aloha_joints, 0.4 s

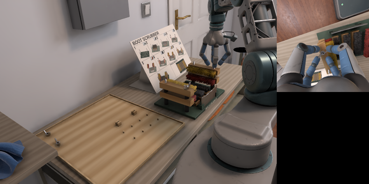R joints 94 -44 35 79 3 66 -79, 340 -520 161, -1 -2 -100, 89 45 -2, 34, tips 0 -26 157, 27 0 158, 0 27 158, -27 0 158. Torso joints 579. Base. Camera -45 499 584, 58 -67 -47, -78 -62 -8
[1.637, -0.772, 0.610, 1.374, 0.044, 1.150, -1.373, 0.21, 0.000, -0.026, 0.157, 0.027, 0.000, 0.158, 0.000, 0.027, 0.158, -0.027, 0.000, 0.158, 0.579, 0.000, 0.000, 0.000]

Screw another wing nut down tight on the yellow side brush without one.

[1.638, -0.772, 0.614, 1.376, 0.043, 1.145, -1.373, 0.21, 0.000, -0.027, 0.157, 0.018, 0.000, 0.155, 0.000, 0.027, 0.157, -0.017, 0.000, 0.155, 0.579, 0.000, 0.000, 0.000]
